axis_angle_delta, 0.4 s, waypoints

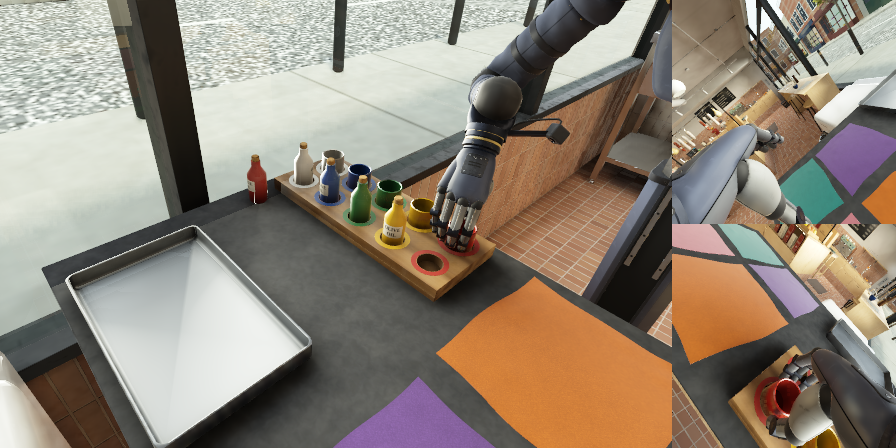R 404 -218 51, 0 0 -100, 93 36 0, 48, tips 14 16 124, 21 78 125, 4 80 125, -13 74 122, -27 76 109. L 509 190 322, 41 -9 -91, -89 19 -42, 96, tips 15 12 123, 21 -106 124, 4 -106 125, -13 -107 122, -28 -104 102. Base. Camera 948 44 479, -55 -58 -60, -75 66 4

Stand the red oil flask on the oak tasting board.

right position: 0.0 0.0 0.0; gripper: 5.8; thumb: 0.0 -0.5 0.0; index: 0.0 0.5 0.0; middle: 0.0 0.4 0.0; ring: 0.0 1.0 0.0; little: 0.0 1.0 0.0
left position: 0.0 0.0 0.0
base: 0.0 0.0 0.0
